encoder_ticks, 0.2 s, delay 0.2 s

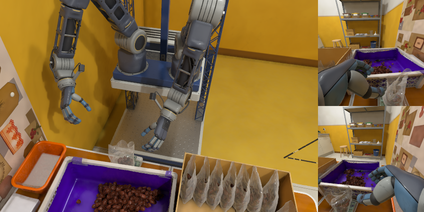R joints 27 25 -4 130 -81 -52 92, 642 -192 290, 15 73 -67, 98 -21 -1, 50, tips 13 8 104, 17 70 105, 3 71 105, -11 71 102. L joints 16 36 16 141 -22 -49 52, 648 43 212, 25 -69 -68, -94 -35 0, 48, tips 13 -9 105, 18 -70 105, 3 -70 105, -11 -70 102. Torso joints 391. Camera 1219 199 964, -71 -13 -69, -21 98 2
2353,2335,1999,3524,1129,1461,3095,50,13,8,104,17,70,105,3,71,105,-11,71,102,2233,2453,2235,3651,1800,1491,2642,48,13,-9,105,18,-70,105,3,-70,105,-11,-70,102,391

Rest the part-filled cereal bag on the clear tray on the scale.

2352,2335,2000,3524,1130,1461,3094,50,13,8,104,17,70,105,3,71,105,-11,71,102,2240,2451,2236,3650,1785,1496,2646,48,13,-9,105,18,-70,105,3,-69,105,-11,-70,102,391
